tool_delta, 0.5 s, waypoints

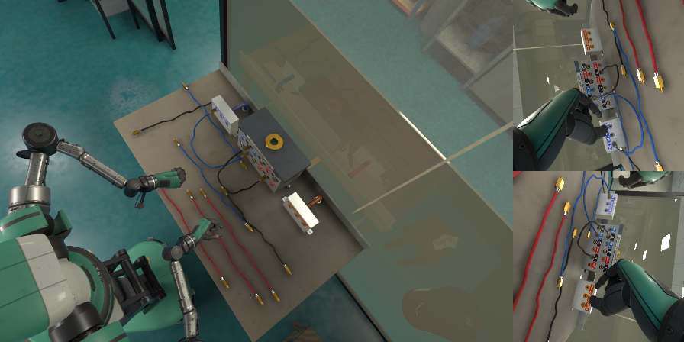R -41 1173 193, 81 59 -3, 4 0 100, 7, tips 15 32 124, 15 63 125, 6 44 74, -10 40 66, -21 39 60. L -223 1175 439, 20 60 77, -97 0 25, 7, tips 15 -31 125, 16 -63 125, 6 -43 74, -10 -40 66, -22 -40 59. Base. Camera 1354, 8 93 36, 100 -9 0

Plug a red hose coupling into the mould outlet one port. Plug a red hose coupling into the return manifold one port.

R517390519549500535501t500500500i500500500m500500500r500500500l501500499 L537570491450499464501t500500500i500500500m500500500r500500500l500500500 B500500500
